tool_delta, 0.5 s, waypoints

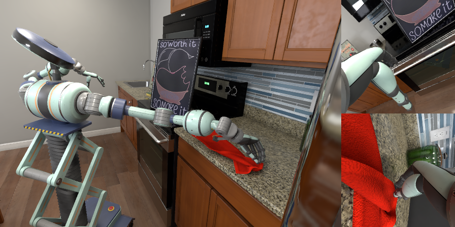R 393 443 704, 43 77 -47, 80 -9 59, 0, tips 14 44 125, 23 56 127, 3 43 124, -12 47 122. L -562 272 1396, 14 99 9, -84 17 -52, 96, tips 15 12 123, 21 -106 124, 4 -106 125, -13 -107 122. Camera 1388, 1 32 95, 100 -3 0

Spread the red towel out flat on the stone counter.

R484516467500500500500t502519493i497481493m501498499 L500500500
